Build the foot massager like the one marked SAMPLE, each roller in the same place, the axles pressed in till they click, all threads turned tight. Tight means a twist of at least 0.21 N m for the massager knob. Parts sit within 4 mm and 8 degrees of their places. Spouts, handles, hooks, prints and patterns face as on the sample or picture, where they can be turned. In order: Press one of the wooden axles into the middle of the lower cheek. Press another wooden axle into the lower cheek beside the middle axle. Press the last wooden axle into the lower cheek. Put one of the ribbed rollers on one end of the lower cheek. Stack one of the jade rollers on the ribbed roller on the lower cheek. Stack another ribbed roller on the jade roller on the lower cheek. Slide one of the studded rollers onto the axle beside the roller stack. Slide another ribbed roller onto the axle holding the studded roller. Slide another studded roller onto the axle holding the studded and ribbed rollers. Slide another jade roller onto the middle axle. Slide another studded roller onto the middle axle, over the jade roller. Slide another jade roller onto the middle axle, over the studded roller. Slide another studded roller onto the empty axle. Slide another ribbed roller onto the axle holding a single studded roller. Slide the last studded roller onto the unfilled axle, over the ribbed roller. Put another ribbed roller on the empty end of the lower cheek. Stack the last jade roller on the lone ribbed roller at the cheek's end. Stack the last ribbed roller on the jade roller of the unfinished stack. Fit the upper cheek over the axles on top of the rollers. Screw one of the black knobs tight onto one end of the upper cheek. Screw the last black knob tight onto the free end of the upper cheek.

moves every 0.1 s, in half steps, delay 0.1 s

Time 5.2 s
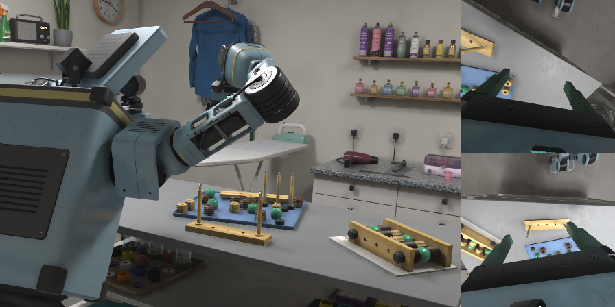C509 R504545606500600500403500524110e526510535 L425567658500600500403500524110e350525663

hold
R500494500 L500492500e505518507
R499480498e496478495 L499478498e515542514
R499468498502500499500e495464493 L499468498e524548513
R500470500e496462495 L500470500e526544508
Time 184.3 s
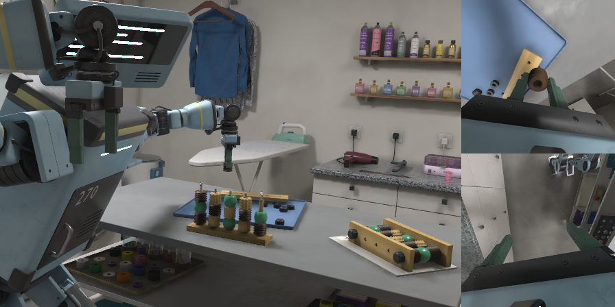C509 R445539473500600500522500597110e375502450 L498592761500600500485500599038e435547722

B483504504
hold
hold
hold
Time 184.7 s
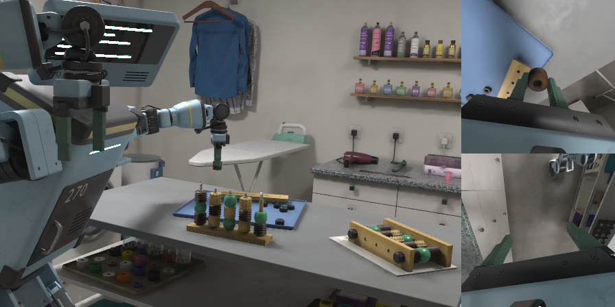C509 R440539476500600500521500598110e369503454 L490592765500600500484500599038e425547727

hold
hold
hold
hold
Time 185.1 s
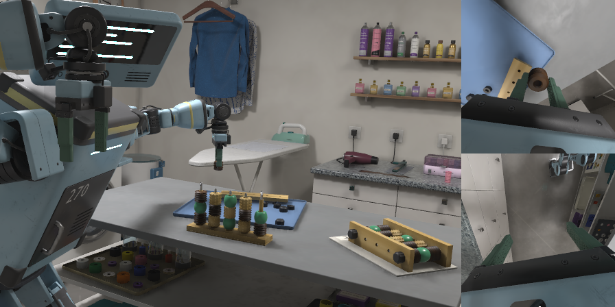C509 R441539476500600500521500598110e370503454 L491592765500600500484500599038e426547726

hold
hold
hold
L502484493
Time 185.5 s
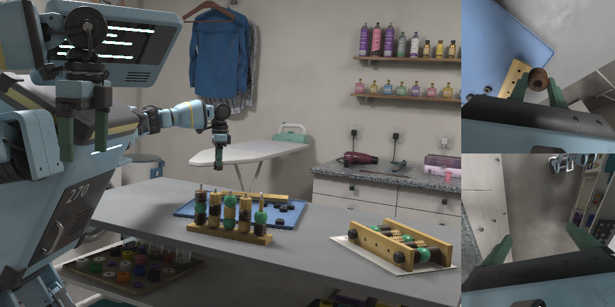C509 R441539476500600500521500598110e369503454 L491592765500600500484500599038e425547726

L505470479
L513466451500502500500
L519470426
L525478407500506500500
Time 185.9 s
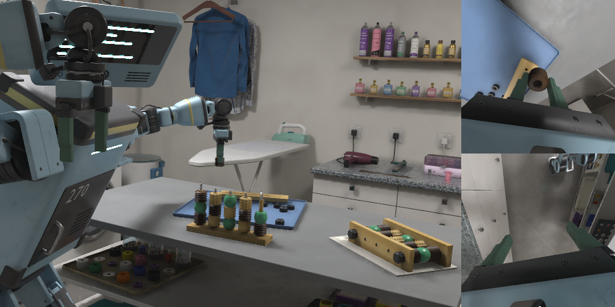C509 R441539476500600500521500598110e369502454 L493587758500600501485499599038e425547726

L528486397498512501500
L527490395498514501500
L527490395498516501500
L527492395498516501500
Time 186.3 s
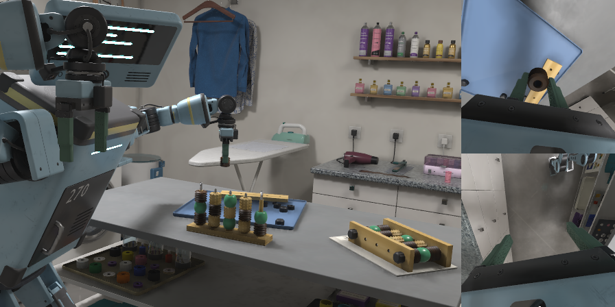C509 R441539476500600500521500598110e369502454 L499583736500600501493499600038e424546726

L529492395498516501500
L528492397500514500500
L527490395500514500500
L527490395498516501500
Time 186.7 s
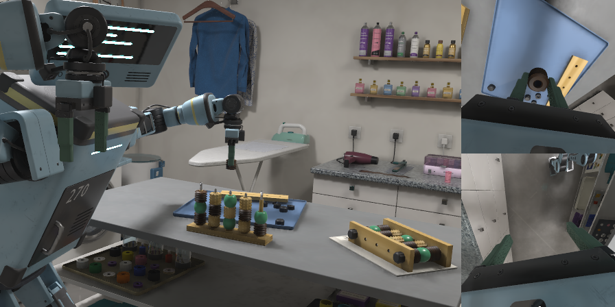C509 R441539476500600500521500598110e369502454 L505582714500600501504499600038e431547725

L528490397498516501500
L528492397498514501500
L527492395500516500500
L527490395500516500500e569498472
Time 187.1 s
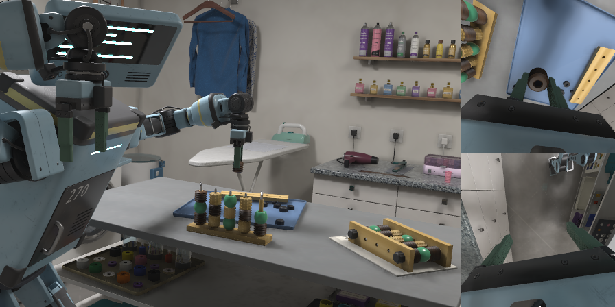C509 R441539476500600500521500598110e369502454 L511580691500600500516500599038e443548722

L527490395500514500500e569494467
L530490397498514501500e571494460
L528492397498516501500e575498453
L528490397499516498500e570494450
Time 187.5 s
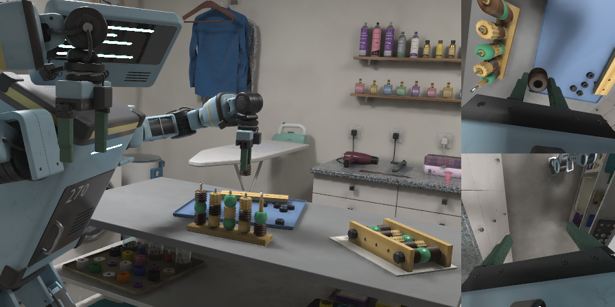C509 R441539476500600500521500598110e369502454 L518577666500600500528500596038e462547712

L527492395500516500500
L527490395500514500500
L528492397500514500500e564480433
L527492400499510498500e555476434
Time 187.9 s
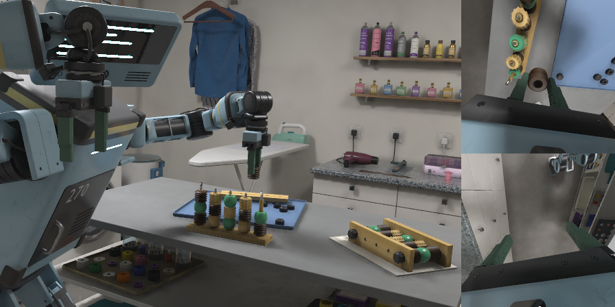C509 R441539476500600500521500598110e369502454 L524576646500600501538500593038e474546702

L523494407497506499500e548486437
L518502430e535496450
L513510453500502500500e524498464
L507516477
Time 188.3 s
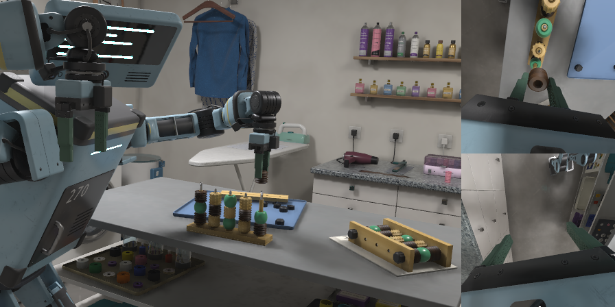C509 R441539476500600500521500598110e369502454 L528575629500600500541500591038e485543689

L502516493
L500514500
L499512503
L501510502
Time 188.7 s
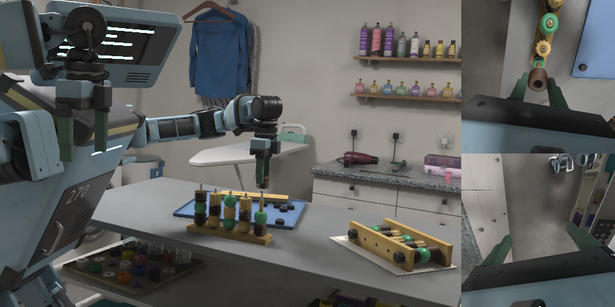C509 R441539476500600500521500598110e369503454 L529579627500600500542500591038e486544687

L500506500
hold
L500500500
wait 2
L500514500
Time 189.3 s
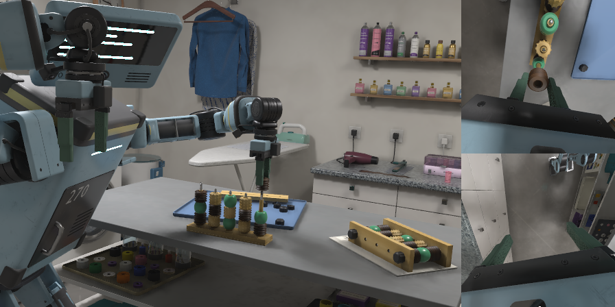C509 R441539476500600500521500598110e369503454 L529580627500600500542500591038e486544687

L501530502
L501538502
L500540500
L500544500
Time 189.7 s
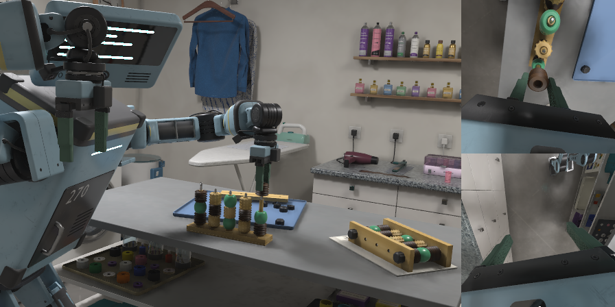C509 R441539476500600500521500598110e369503454 L529585627500600500542500591038e486547688

L500546500
L500540500
L500530500
L500516500
